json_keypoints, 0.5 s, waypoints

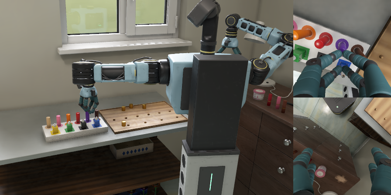R 422 -240 1122, 0 0 -100, 57 82 0, 112, tips 19 -66 131, 19 66 131, -19 66 131, -19 -66 131. L 332 514 883, 0 0 -100, 63 -78 0, 0, tips 18 8 131, 19 -8 131, -19 -7 132, -19 7 132. Base. Camera -1201 407 1552, 92 -12 -36, -11 -99 3
{"right": {"points": [422.2, -239.7, 1241.5, 384.0, -293.7, 1121.7, 459.6, -185.9, 1121.3], "thumb": [18.6, -65.9, 131.2], "index": [18.6, 65.7, 131.2], "middle": [-18.6, 65.7, 131.2], "ring": [-18.6, -65.7, 131.2]}, "left": {"points": [331.6, 514.2, 1002.7, 338.4, 506.7, 882.7, 325.9, 522.3, 882.7], "thumb": [18.4, 8.1, 131.2], "index": [18.6, -7.8, 131.4], "middle": [-18.6, -6.6, 131.7], "ring": [-18.6, 7.2, 131.7]}, "base": [0.0, 0.0, 0.000]}

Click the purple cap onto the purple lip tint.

{"right": {"points": [422.1, -241.0, 1241.1, 383.9, -295.0, 1121.3, 459.5, -187.2, 1120.9]}, "left": {"points": [330.3, 512.7, 988.0, 336.8, 504.8, 868.0, 324.0, 520.8, 868.0], "thumb": [18.4, 3.1, 129.2], "index": [18.6, 1.2, 127.4], "middle": [-18.6, 2.4, 127.7], "ring": [-18.6, -1.8, 127.7]}, "base": [-0.1, 0.0, 0.000]}
